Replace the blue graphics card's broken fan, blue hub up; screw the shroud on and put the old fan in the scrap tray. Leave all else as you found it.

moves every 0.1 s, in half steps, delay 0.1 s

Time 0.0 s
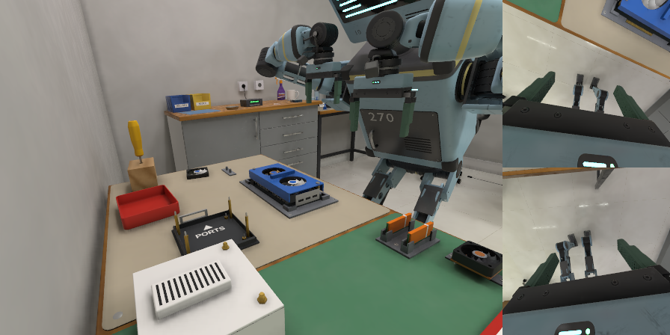C518 R561517480500600500440500580110e519475543 L573529399500600500440500580110e639486361

hold
R500494500e496506495 L500494500e497508501
R502480501e491512486 L500478500e491516500
R500464500e490508481 L500462500499500502500e487514502
R500450500499500502500e492496480 L500450500e488502505
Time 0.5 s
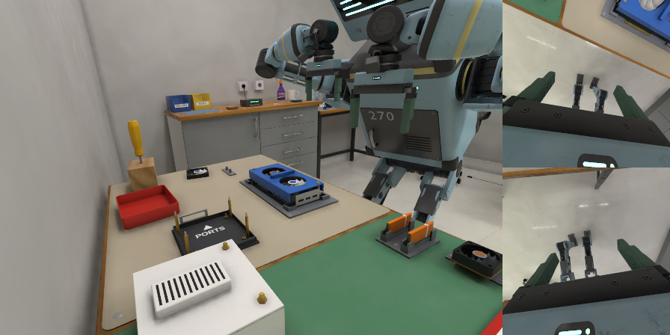C518 R561513480500600500440500580110e518476541 L573524399500600500440500580110e637488361

R500448500e498484483 L500446500e489488508
R500458500500500500500e499482488 L500456500e492484507
R500460500e500482491 L500462500e496484507
R500464500e500484491 L498466499e496484507
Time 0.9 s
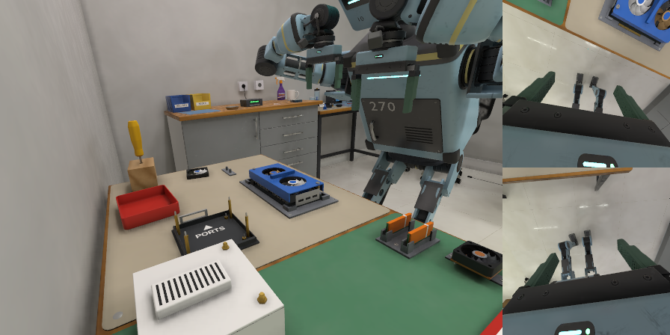C518 R561502480499600499440500580110e517473538 L573514399500600499440500580110e636485362

R500474500e500490491 L498476499e496488507
R498490499501500498500e497502492 Le497502505
L500502500501500498500
hold
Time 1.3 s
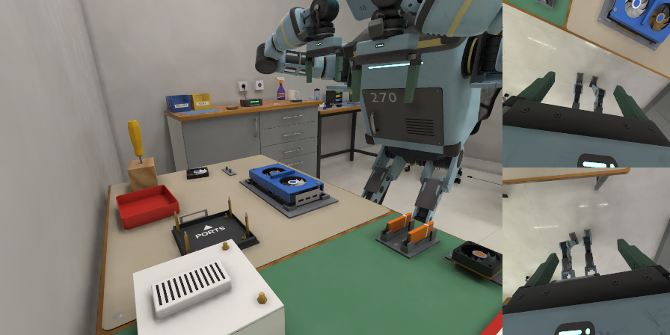C518 R561499480500600500440500580110e517472537 L573511399500600500440500580110e635485364

hold
R502498501
B501500501
B508500504
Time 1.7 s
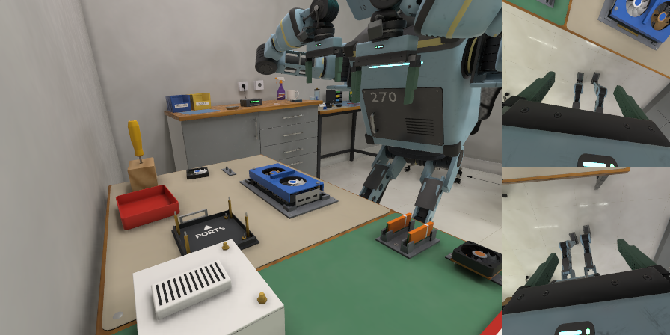C518 R561499480500600500440500580110e517472536 L573511399501600500440500580110e635485364

B521500510
B535500517
B547500522
B556500527
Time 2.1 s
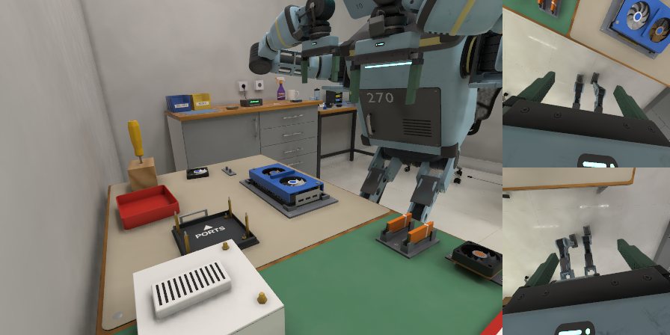C518 R551499469500600500437500577110e505472523 L567511388500600500436501577110e630485355

B561500529
B562500530
B561501530
B556501528
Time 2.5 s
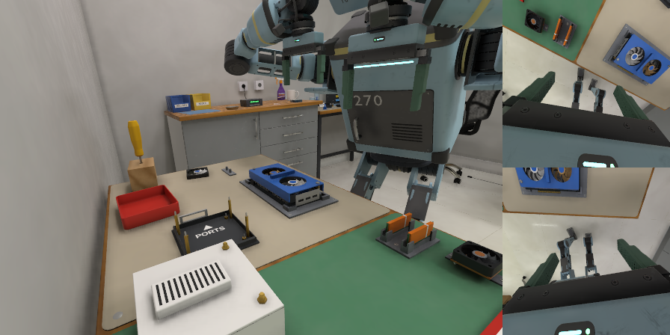C518 R533499443500600500430500572110e483472493 L556511365501600500430501571110e622485337

B547500523
B536500517
B523500511
B509500505
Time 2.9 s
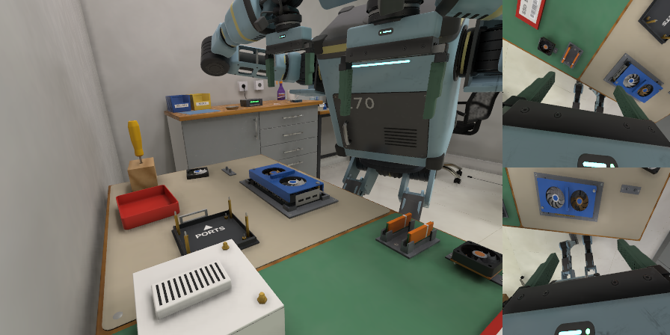C518 R523500426501600500426500568110e470472474 L550511349501600500426500567110e618485326

hold
hold
hold
hold
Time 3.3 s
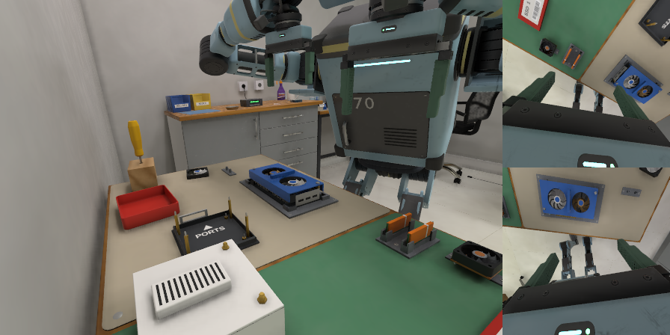C518 R524499427500600500426500567110e470472473 L551511350501600500426500567110e619485326

hold
hold
hold
R482502501500500500460e497494520 L497508490500504500460e507492498
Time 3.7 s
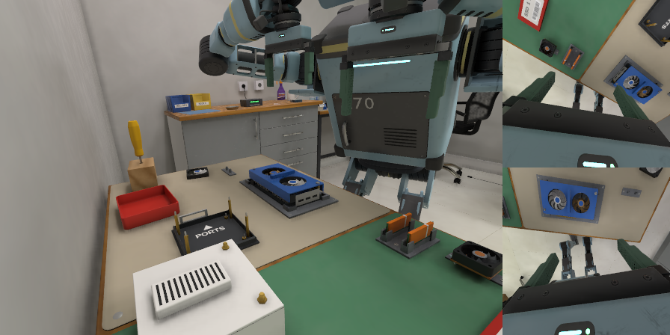C518 R524499427500600500426500567110e470472473 L551511349501600500426500567110e618485326

R459504500500500500460e495490545 L493518477500510500460e512482497
R429504500500498500460e494484569 L491530460500516500460e519480495
R407506498500496500460e496480582 L488540447500520500460e522480495
R389508498500498500471e501482582 L482550432500526500460e515492497
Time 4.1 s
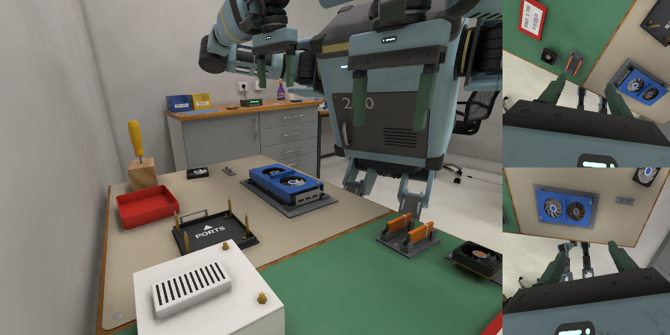C518 R512500427500600500425500567071e469470482 L549516343501600500432501573070e621482325

R383506499499498502500e500502564 L481554424499530502500e507510498
R378508500499498502500e498518547 L483554428500528503500e501520498
R376510498500496500500e498522532 L486546440499524502500
R376508498 L488532457500516500500
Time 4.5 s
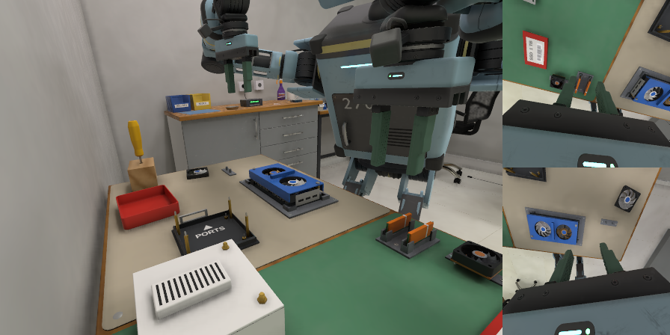C518 R484502427501600500424501565049e469471497 L546528327500600500450500586033e622484325

R378510500499496502500 L493520474500510500500
R378508500 L497508485
R379510498499498502500
R380508497499498502500
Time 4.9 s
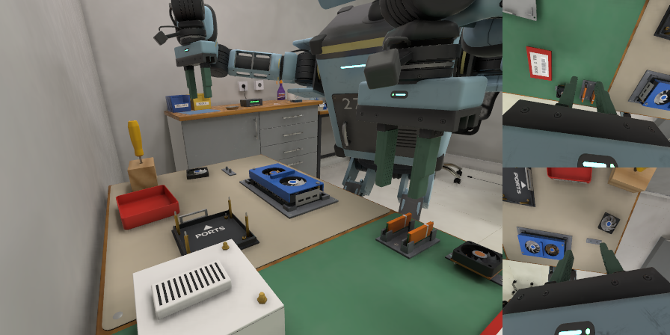C518 R458504427501600500423501563049e468474498 L545531323500600500454500589033e621485325

R378510495499496502500e498498473
R377510497e498490460
R380508497500498503500
R391508495500496503500 L502502501500502500500
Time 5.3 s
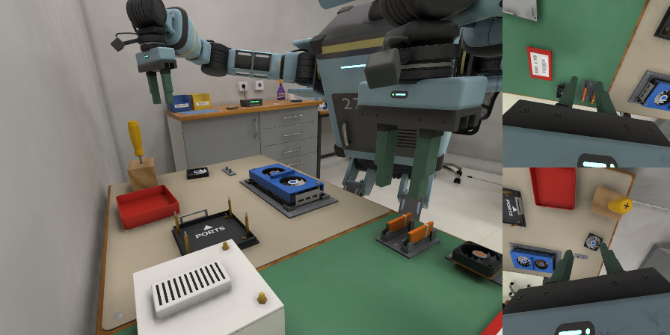C518 R432507427501600500421501562049e468473491 L545531323500600500453500589033e621486325

R403506494
R427508496 L500500500500500500500
R450506496
R473502496
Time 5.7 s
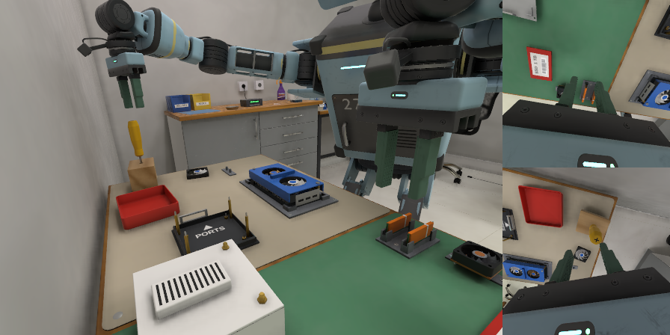C518 R415508428500600500420500561049e469472478 L545531323500600500454500589033e621485325

hold
R500500497
hold
hold
R498512503
